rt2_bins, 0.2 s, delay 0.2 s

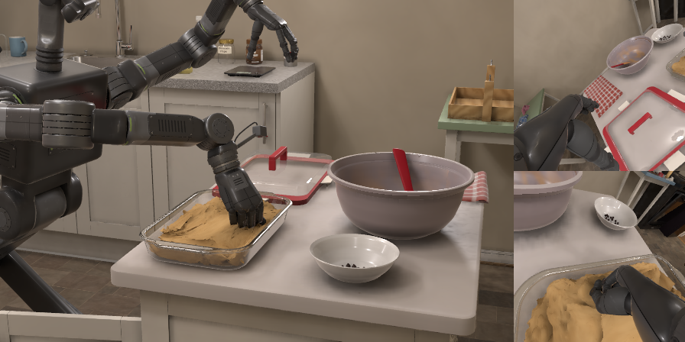R 626 -44 16, -7 31 -95, 82 -53 -23, 0, tips 34 66 99, 20 42 63, 5 40 64, -10 38 59, -22 37 54. L 454 401 321, 0 0 -100, -100 0 0, 96, tips 15 12 123, 21 -106 124, 4 -106 125, -13 -107 122, -28 -104 102. Base. Camera 1306 -1356 573, -43 86 -28, 89 45 0

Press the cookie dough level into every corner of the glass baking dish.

0 127 130 127 128 128 128 255 128 128 128 128 128 128 128 128 128 128 128 128 128 128 128 128 128 128 128 128 128 0 128 128 128 128 128 128 128 128 128 128 128 128 128 128 128 128 128 128
